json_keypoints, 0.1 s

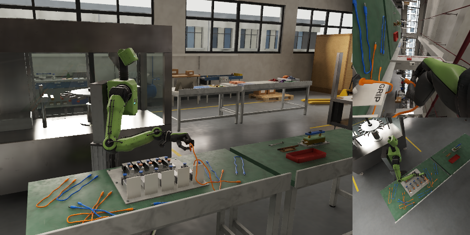R 567 -353 1059, 69 -57 -44, 71 62 33, 0, tips 19 36 106, 19 56 109, 7 45 62, -10 44 55. Base. Camera 711 -1906 1629, -14 96 -24, 99 15 1
{"arm": {"points": [484.0, -284.5, 1111.1, 560.3, -359.3, 1055.6, 574.6, -347.0, 1062.1], "thumb": [18.7, 36.5, 106.5], "index": [18.5, 55.6, 108.6], "middle": [6.7, 45.0, 62.5], "ring": [-10.0, 43.9, 55.1]}, "base": [0.0, 0.0, 0.000]}

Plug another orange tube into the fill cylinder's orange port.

{"arm": {"points": [455.8, -292.2, 1086.1, 536.9, -366.7, 1037.3, 550.2, -352.5, 1041.7], "thumb": [19.7, 51.5, 98.5], "index": [22.5, 38.6, 96.6], "middle": [6.7, 45.8, 60.7], "ring": [-10.0, 43.4, 54.7]}, "base": [0.1, 0.0, 0.001]}
